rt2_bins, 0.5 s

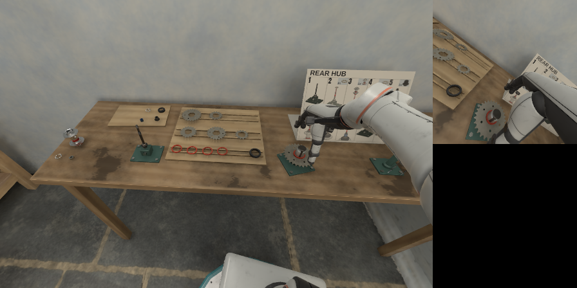R 554 -15 128, 7 1 -100, 98 19 7, 136, tips 21 -15 175, 34 149 177, 9 149 178, -14 57 94, -30 56 84. Base. Camera 18 176 604, 67 17 -72, 25 -97 0

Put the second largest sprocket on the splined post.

0 131 135 132 128 128 128 21 127 139 129 128 121 129 128 121 128 128 128 128 128 128 128 128 128 128
